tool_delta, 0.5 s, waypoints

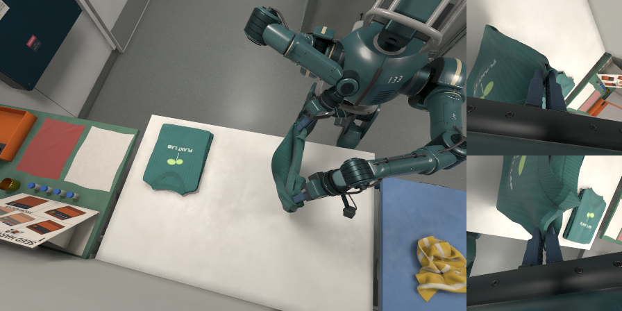R 201 736 381, -48 85 -23, -77 -53 -36, 7. L 165 730 125, -50 85 -15, -82 -53 -24, 6. Base. Camera 1886, -6 93 35, 100 6 0

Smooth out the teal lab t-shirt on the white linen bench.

R503468543500500501501 L493487554499500501499 B500500500
